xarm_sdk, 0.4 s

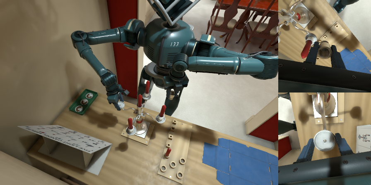R 407 -136 221, -5 21 -98, 98 21 0, 54. L 322 135 363, 0 1 -100, -57 82 0, 30. Base. Camera 840 176 961, -59 -26 -77, -41 91 1
right.set_servo_cartesian([406.8, -136.1, 221.5, -179.9, -12.3, 101.9])
right.set_gripper_position(416)
left.set_servo_cartesian([321.6, 135.0, 362.7, 179.8, 0.4, -145.1])
left.set_gripper_position(232)
base.move(0.0, 0.0, 0.0)

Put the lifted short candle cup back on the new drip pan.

right.set_servo_cartesian([406.8, -135.7, 218.4, -179.9, -12.3, 101.9])
right.set_gripper_position(386)
left.set_servo_cartesian([321.7, 135.0, 362.8, 179.8, 0.4, -145.1])
left.set_gripper_position(159)
base.move(0.1, -0.1, 0.0)
